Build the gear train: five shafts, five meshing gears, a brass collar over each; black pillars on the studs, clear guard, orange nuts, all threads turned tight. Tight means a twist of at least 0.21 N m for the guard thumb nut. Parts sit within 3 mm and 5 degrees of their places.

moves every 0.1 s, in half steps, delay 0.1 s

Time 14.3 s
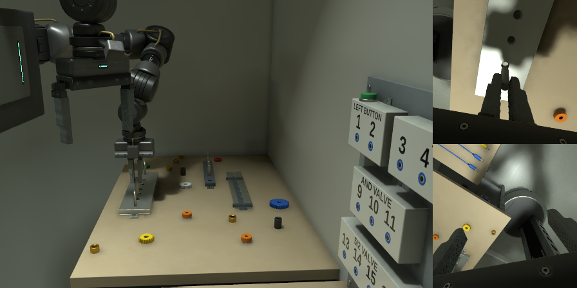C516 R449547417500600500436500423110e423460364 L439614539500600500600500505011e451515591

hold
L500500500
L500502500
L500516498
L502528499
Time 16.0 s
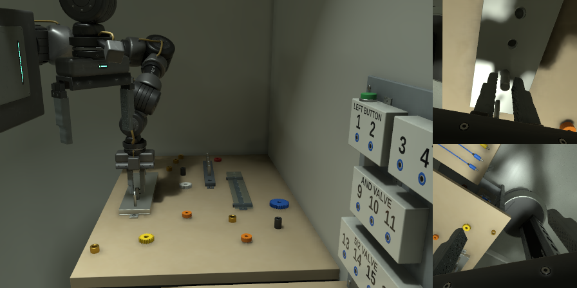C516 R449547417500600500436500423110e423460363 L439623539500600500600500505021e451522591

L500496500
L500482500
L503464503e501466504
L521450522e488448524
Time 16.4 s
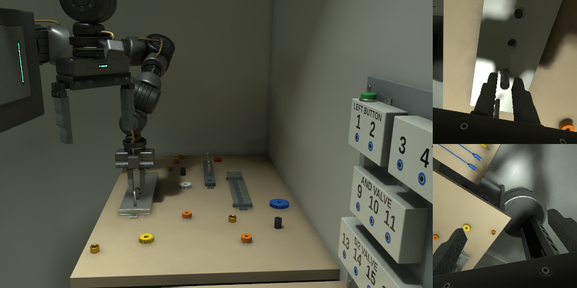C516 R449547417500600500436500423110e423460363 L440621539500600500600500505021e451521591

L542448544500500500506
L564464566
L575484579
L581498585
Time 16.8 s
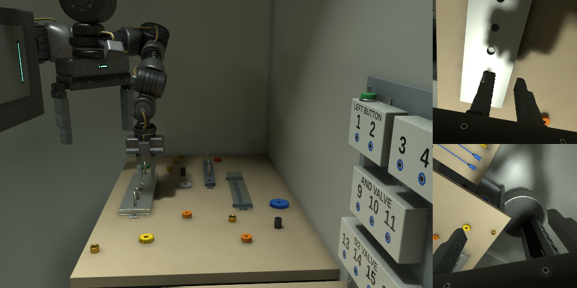C516 R449547417500600500436500423110e423460363 L448613548500600500600500505027e447512598

L585500586
L585500586e472490530
L585498586e477488525
Re500502500 L583498585e482506520
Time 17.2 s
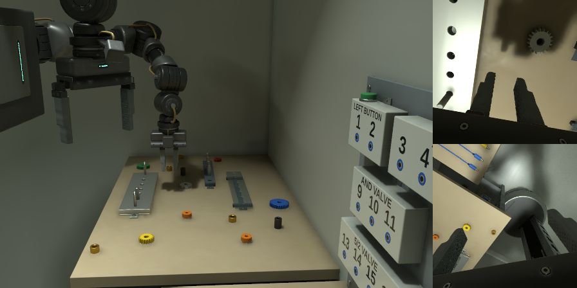C516 R449547417500600500436500423110e423460363 L464613565500600500600500505027e439510608

L583498585
L583500587
L583500587
L584500584
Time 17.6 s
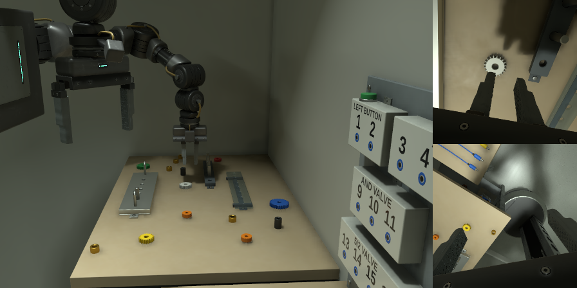C516 R449547417500600500436500423110e423460363 L480613581500600499600500505027e436511610

L579502578
L558514556
L534524536
L513522514
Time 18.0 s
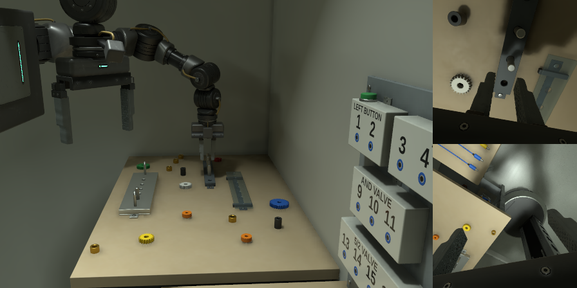C516 R449547417500600500436500423110e423460363 L493614594500600499600500505027e440513606

hold
hold
hold
hold
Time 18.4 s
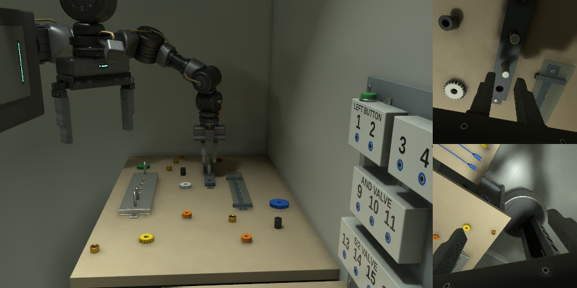C516 R449547417500600500436500423110e423460363 L494616595500600500600500505027e442515605

L500510502
L501520504
L499532506
L501534504
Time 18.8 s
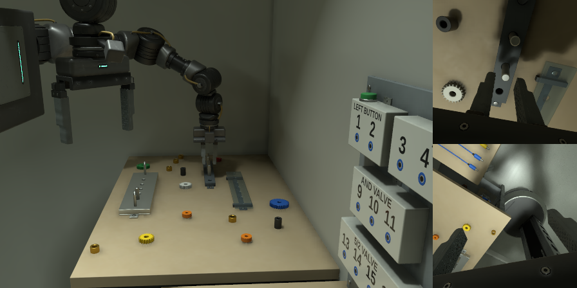C516 R449547417500600500436500423110e423460363 L494618596500600500600500505027e442516605

L499528504
L500514500
L500504500
hold
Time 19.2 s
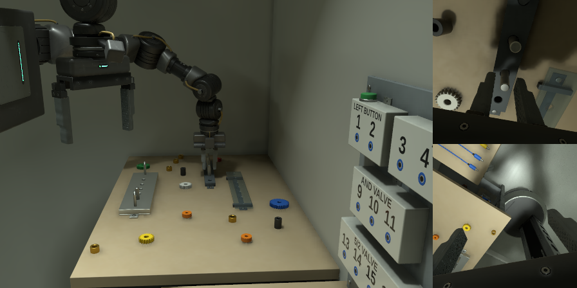C516 R449547417500600500436499423110e423460363 L494623596500600500600500505027e442519604

hold
L500500500500500500473
hold
hold
hold
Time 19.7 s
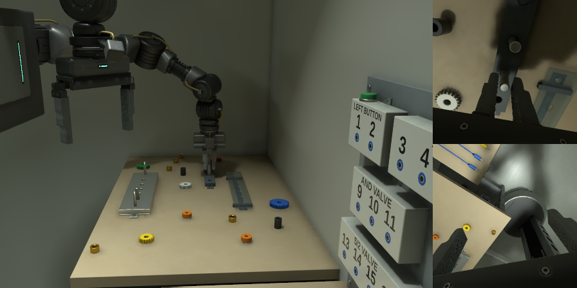C516 R449547417500600500436500423110e423460363 L494623597500600500600500505012e442519604

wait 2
L500496500
L498480500
L495462495
L473448477e483458527
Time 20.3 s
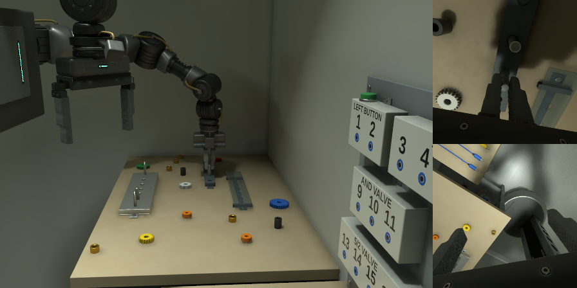C516 R449547417500600500436499423110e423460363 L494622597500600500600500505011e442519604

L445448457
L419462436
L407480427
L401492421
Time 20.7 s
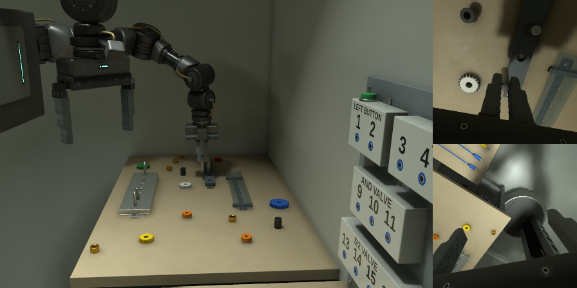C516 R449547417500600500436499423110e423460363 L485613590501600500600499505011e437512610

L401496421
L403496419
Re502500500 L401496419e503500497
L401496419e514502487
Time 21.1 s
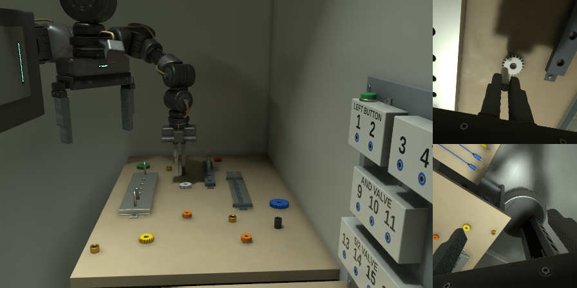C516 R449547417500600500436499423110e423460363 L467612575501600500600499505011e432512614

L401496419e524502477
L403496421
L408498425
L430510443
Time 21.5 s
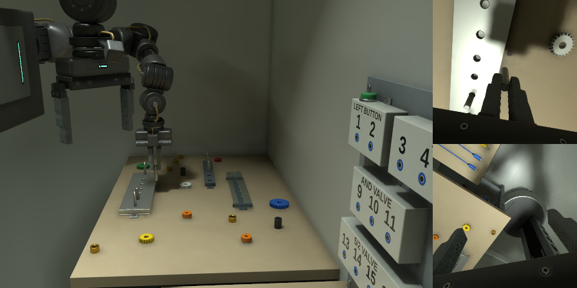C516 R449547417500600500436499423110e423460363 L449611559501600500600499505011e436512611

L458522464
L481522485
hold
hold
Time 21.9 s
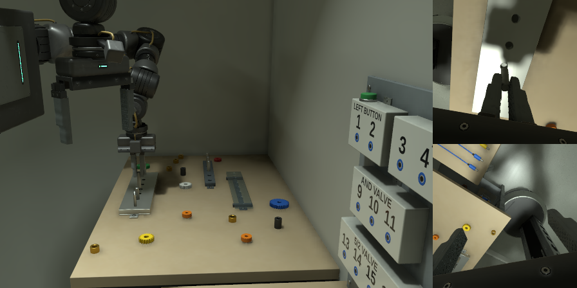C516 R449547417500600500436500423110e423460363 L439614551500600500600500505011e442516605

hold
hold
L500512498
L500526498
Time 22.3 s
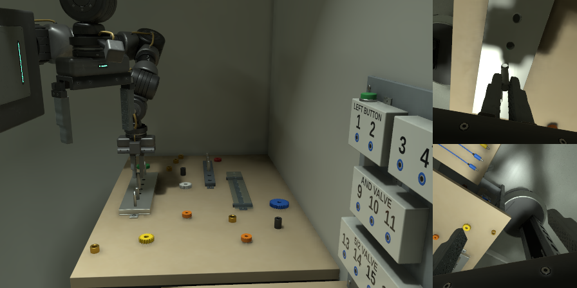C516 R449547417500600500436500423110e423460363 L439614551500600500600500505011e442517605

L500532498
L500528500
L500524500
L498522500
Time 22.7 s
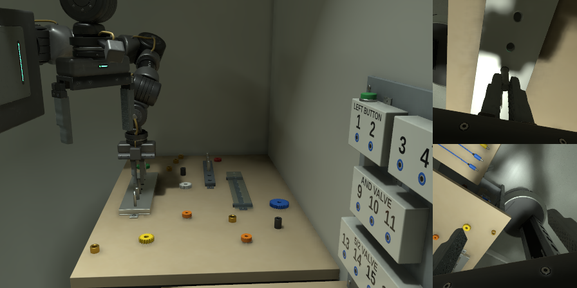C516 R449547417500600500436499423110e423460363 L439619551500600500600500505011e442520604

L500516500
hold
hold
L500502500500500500510
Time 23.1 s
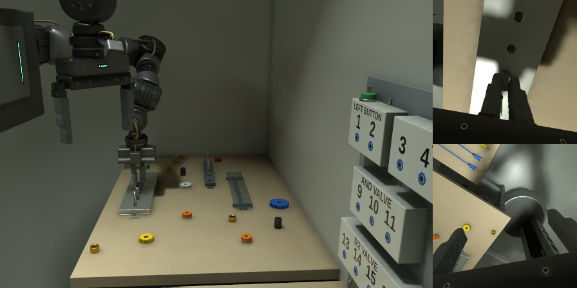C516 R449547417500600500436500423110e423460363 L439622551500600500600500505011e442523604

hold
hold
hold
L500498500
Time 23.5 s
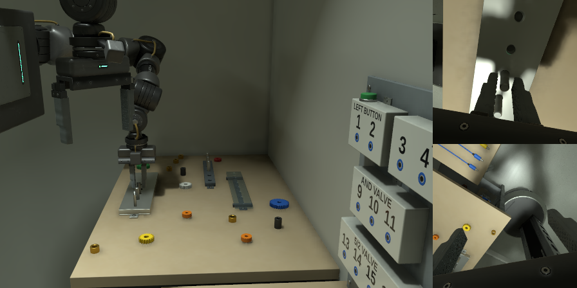C516 R449547417500600500436499423110e423460363 L439622551500600500600500505021e442523604

L500482500
L503464505
L521452522e486452521
L544452546500500500506
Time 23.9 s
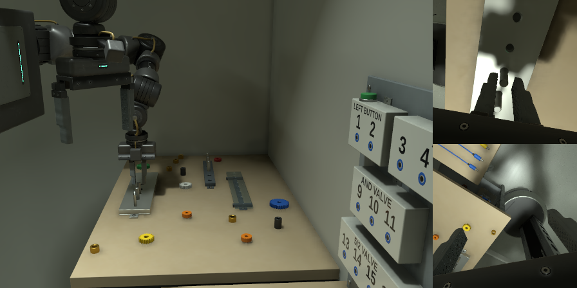C516 R449547417500600500436500423110e423460363 L439618551500600500600500505021e442521604

L565466568
L576484582
L583496587
L585500588
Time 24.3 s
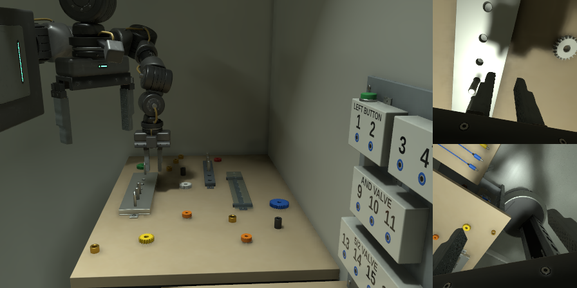C516 R449547417500600500436500423110e423460363 L451613564500600500600500505027e434513613

L583500585
L583500585
L583498585e500492502
L585498588e510490494
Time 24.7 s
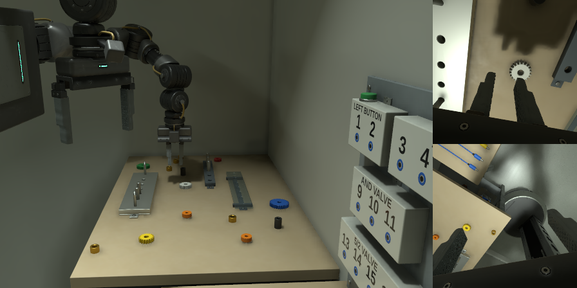C516 R449547417500600500436500423110e423460363 L467613581500600499600500505027e429512617

L583498587
L583500585
L582500583
L579502580
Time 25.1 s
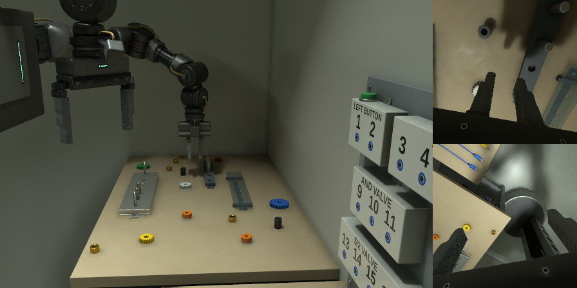C516 R449547417500600500436500423110e423460363 L483613597500600499600500505027e432512614

L557514560
L534524536
L513522514
hold
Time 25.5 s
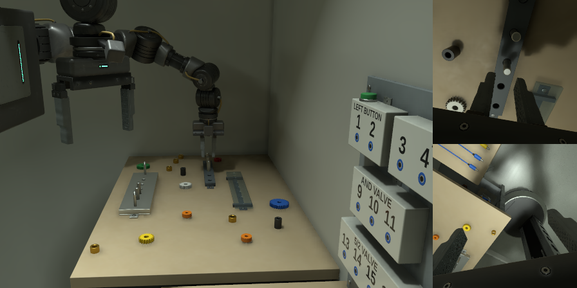C516 R449547417500600500436500423110e423460363 L493615608500600499600500505027e439515608

hold
hold
L500500500
L502502500
